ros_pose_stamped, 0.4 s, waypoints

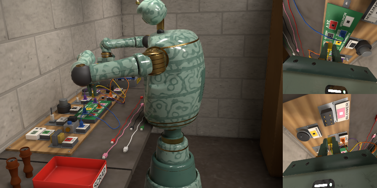R 485 -359 144, 0 26 -96, -100 2 1, 15. L 426 55 150, 1 -26 -97, 100 -1 1, 15. Base. Camera -165 1532 641, 20 -93 -31, -98 -20 -4
right_pose: {position: {x: 0.4851, y: -0.3586, z: 0.1435}, orientation: {x: -0.693, y: 0.709, z: 0.097, w: 0.092}}
right_gripper: {position: 0.0147}
left_pose: {position: {x: 0.4260, y: 0.0551, z: 0.1496}, orientation: {x: 0.706, y: 0.696, z: -0.087, w: 0.095}}
left_gripper: {position: 0.0148}
base: {forward: 0.0000, left: 0.0000, turn_left: 0.000}

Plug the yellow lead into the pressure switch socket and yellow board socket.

right_pose: {position: {x: 0.5503, y: -0.3507, z: 0.1361}, orientation: {x: -0.670, y: 0.686, z: 0.198, w: 0.202}}
right_gripper: {position: 0.0000}
left_pose: {position: {x: 0.4728, y: 0.0203, z: 0.1413}, orientation: {x: 0.680, y: 0.675, z: -0.197, w: 0.209}}
left_gripper: {position: 0.0000}
base: {forward: 0.0000, left: 0.0001, turn_left: 0.000}
